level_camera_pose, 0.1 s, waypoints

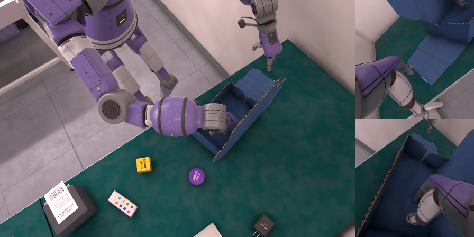R 66 805 274, -25 95 -17, 80 30 52, 22, tips 15 21 125, 15 72 125, 6 43 74, -10 40 66. L 261 783 569, -2 98 18, -48 -17 86, 65, tips 15 8 124, 15 -101 125, 7 -44 74, -10 -40 66. Base. Camera 830, -10 92 38, 99 10 0
R516701318475595483580530552022t500500500i500500500m500500500r500500500 L565696392498598518452483586065t500500500i500500500m500500500r500500500 B500500500

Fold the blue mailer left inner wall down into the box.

R516704318473595483580532552034t500499500i497527499 L566699392499598519452483586065t500499500r500500499
